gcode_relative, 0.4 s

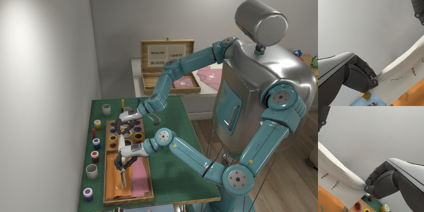R 611 -24 939, 34 0 -94, 94 0 34, 1, tips 15 41 123, 21 56 124, 4 57 124. L 611 175 938, 33 0 -94, -94 0 -33, 1, tips 15 -39 124, 21 -55 125, 4 -56 125. Base. Camera 598 814 1696, -15 -80 -59, -99 15 4

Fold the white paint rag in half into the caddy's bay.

T1 G91 G1 X30.7 Y9.2 Z-9.8 A0.0 B0.0 C0.0 S0.0
T2 G91 G1 X30.1 Y9.1 Z-9.7 A0.0 B0.0 C0.0 S0.0
